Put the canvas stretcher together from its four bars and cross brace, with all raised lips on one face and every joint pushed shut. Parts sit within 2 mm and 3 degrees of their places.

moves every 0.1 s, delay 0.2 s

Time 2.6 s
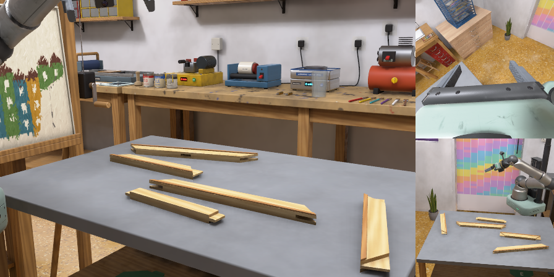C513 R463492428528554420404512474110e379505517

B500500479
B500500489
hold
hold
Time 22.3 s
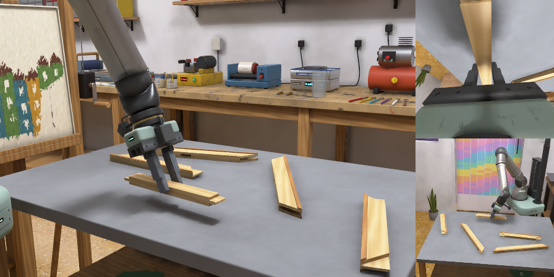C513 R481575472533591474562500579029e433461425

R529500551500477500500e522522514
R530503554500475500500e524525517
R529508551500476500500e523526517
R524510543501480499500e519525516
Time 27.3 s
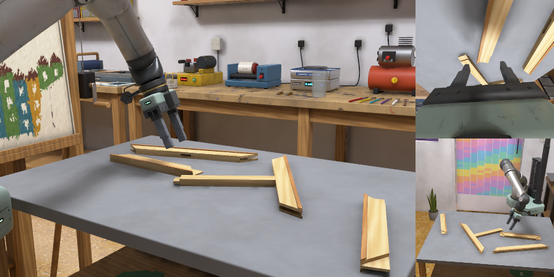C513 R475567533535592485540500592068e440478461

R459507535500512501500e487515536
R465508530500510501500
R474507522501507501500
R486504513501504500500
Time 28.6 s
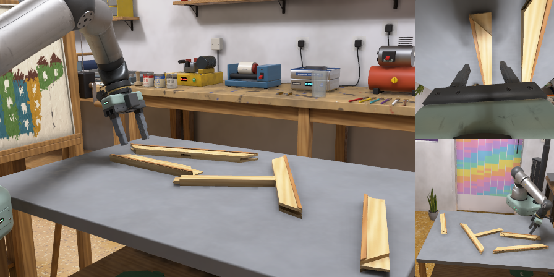C513 R451571553529593478561500579068e433486480

R524517481e515505486
R520520484
R514521490
R509519494
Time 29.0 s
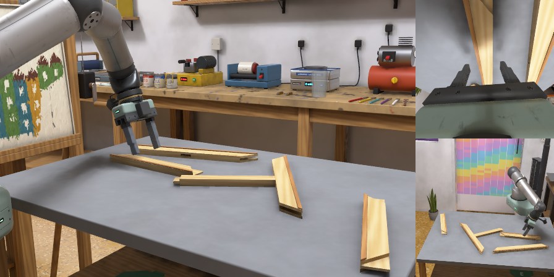C513 R460578545528593478561500579068e439488475

R505514496
R502508498
R500503499
R500501500
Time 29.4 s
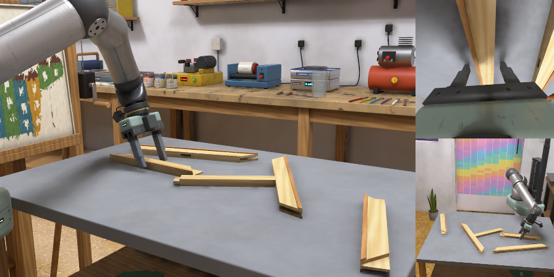C513 R463584543529593478561500579068e440490475

hold
R500500500500500500460
R500500500500500500460
R500500500500500500460
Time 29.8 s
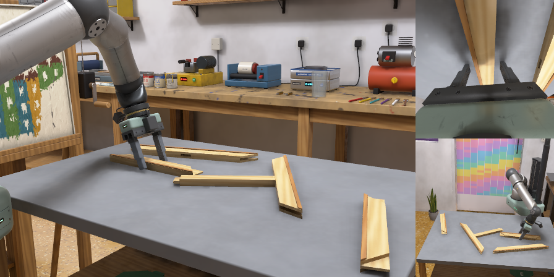C513 R463585543529593478561500579054e440490475

R500500500500500500490
R500500500500500500490
R500500500500500500490
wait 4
R500497500
R500492500
R500483500
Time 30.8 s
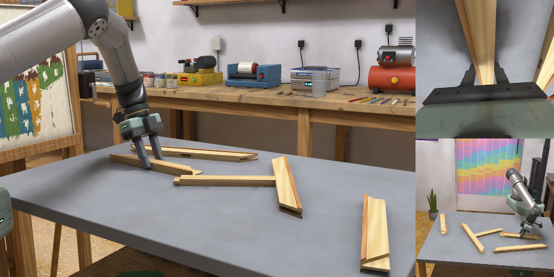C513 R463584543529593478561500579040e440490475

R500477499
R502477495e500489490
R505481488500498500500
R512485474500495500500
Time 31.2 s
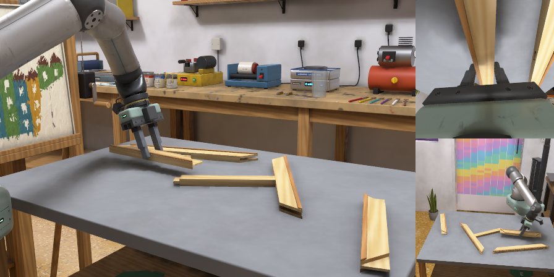C513 R463576542529593478561500579040e439485472

R516487461500494500500
R521490451500492501500e504477456
R523491447499491501500e503478451
R523492445499491500500e500480452
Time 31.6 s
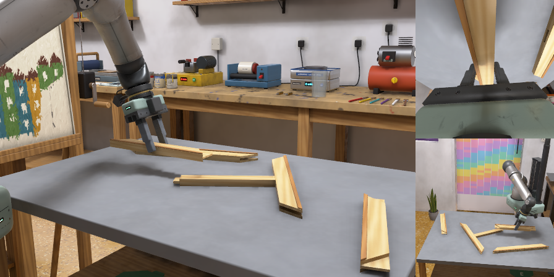C513 R470570527530593482553500585040e441476457

R523495445500491500500e497481453
R524497445500491500500e494484454
R524499445500491500500e493487456
R523501446500491500500e492489458
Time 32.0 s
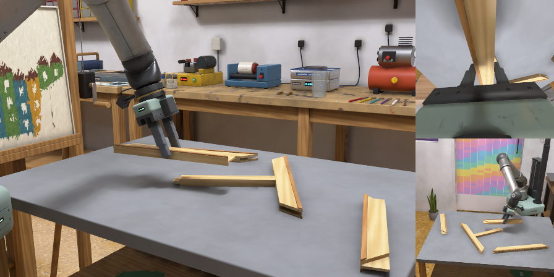C513 R481568502533593486540500592040e440467435

R523503445500492500500e492492459
R523506445499492500500e493496460
R523508446499491500500
R523509446500491500500
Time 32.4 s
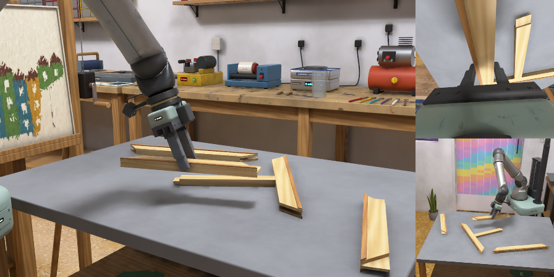C513 R491569477535593490527500596040e436464417

R523511446500491500500e495505462
R520512451500492500500e497508465
R517511459500494500500e498508472
R511507474500496500500
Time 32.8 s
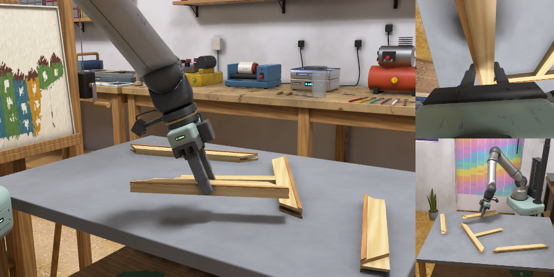C513 R501574454535594495514500599040e434466400

R505504487500498500500
R502501496
hold
R500500500
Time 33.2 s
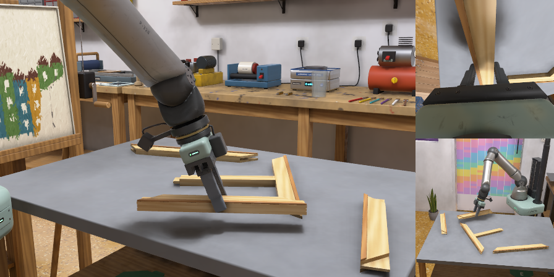C513 R504576447535593497509500600040e434468395

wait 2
R500502501
R500505502
R500511504500499500500
R500516506
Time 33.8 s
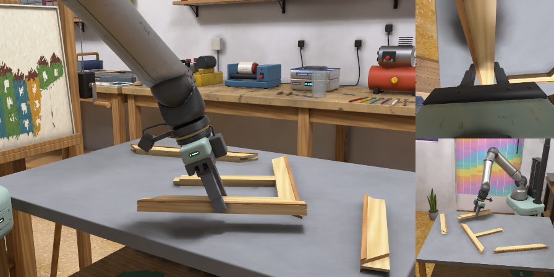C513 R504577447535593497510500600040e435468396

R500517506
R501513506
R501507505
R500502505
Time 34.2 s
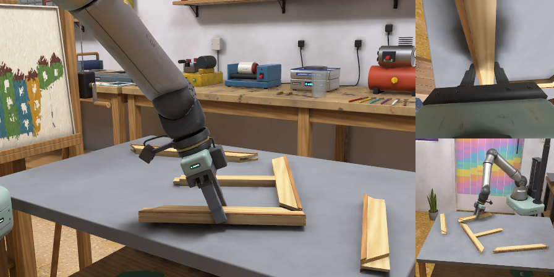C513 R505584449535593497509500600040e439472398

R500501509
R501501514
R502501516e507505507
R502501517e507506507
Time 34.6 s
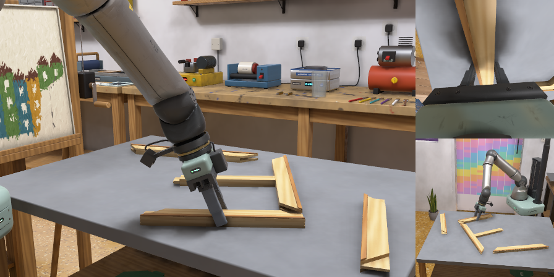C513 R505585453536593497509500600040e441472401

R501501516e507505508
R501501515
R501501510
R500501506
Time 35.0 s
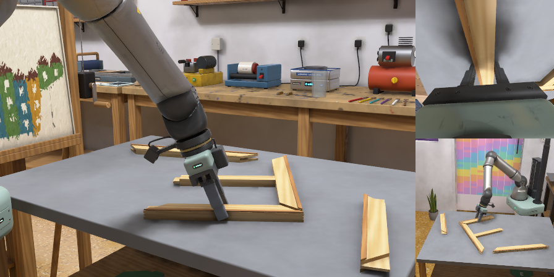C513 R506585460536593497509500600040e443474404

hold
hold
hold
R500500500
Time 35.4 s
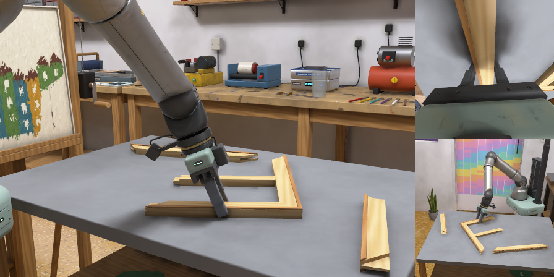C513 R506585462536593497509500600040e444474405

hold
hold
hold
R500500500500500500522
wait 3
R500499500
R499497500
R497492500
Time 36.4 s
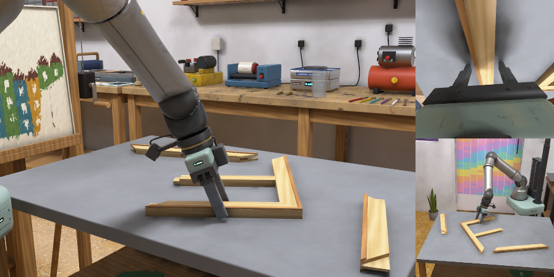C513 R506585462536593497509500600062e444474405

R493483501
R490477502
R490476505
R490480512500501500506
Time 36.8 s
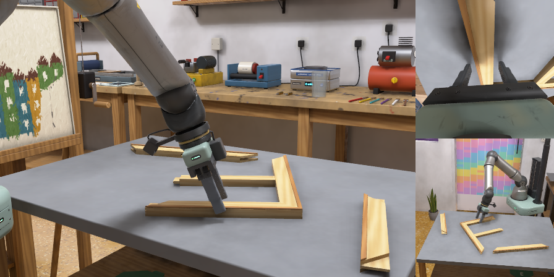C513 R504579462536593497509500600062e439469405

R487485525e496493513
R484488538500502499500e502496521
R482489548500503499500e504498531
R481489554500504499500e505500537
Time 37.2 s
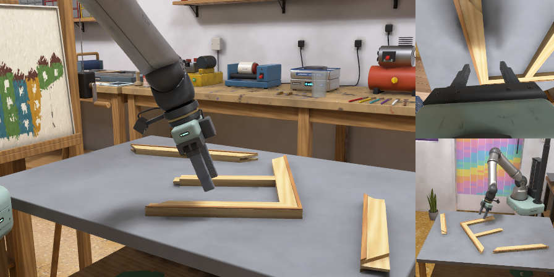C513 R498571470536593496510500599068e437465411

R480491556500504499500e506503538
R480493555500504499500e506505539
R480494555500503499500e506507541
R480495556499503499500e505510542
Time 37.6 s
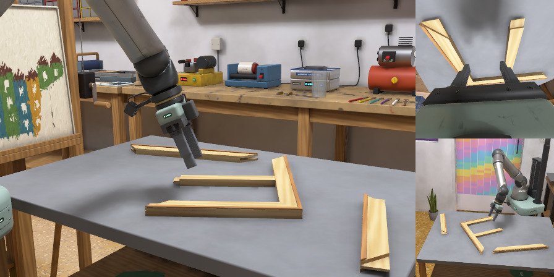C513 R489567494537593494516500599068e439466428

R480496556500504499500e504513544
R479498556500504499500e502514545
R479499554500503499500e500516546
R480501555500503498500e498519547
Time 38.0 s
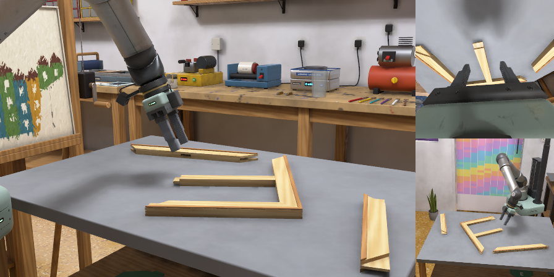C513 R480565519538592491522500598068e441472447

R480503556500503498500e495522549
R480504556500503499500e491525550
R479505555500504499500e488527550
R479506555500504498500e484530550
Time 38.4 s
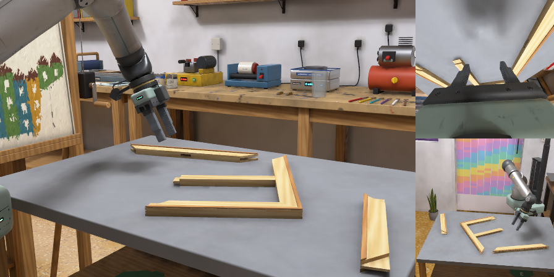C513 R471565544539591489527500596068e439482469

R480508556500503498500
R481509553500503499500
R483509546500502499500
R487508536500502499500
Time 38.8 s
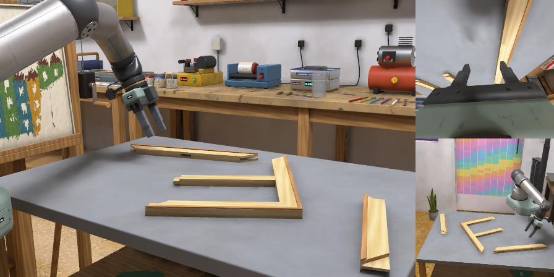C513 R462568569540591486533500595068e429496492

R492505522
R497502510
R500500503
hold
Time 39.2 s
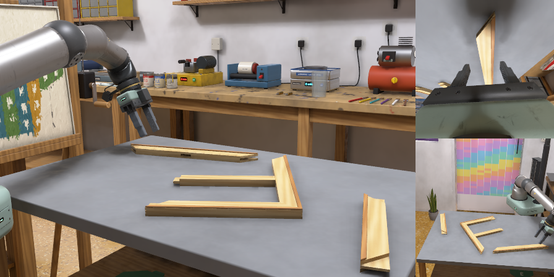C513 R456571582540590484535501594068e421506502

hold
hold
R505501498
R511504496
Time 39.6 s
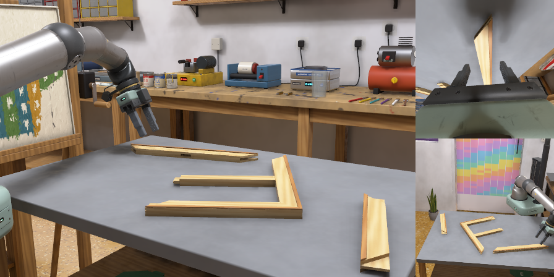C513 R456571582540590485535500594068e420506503

R523509491
R533514488e516508491
R533518488e517512491
R528521489
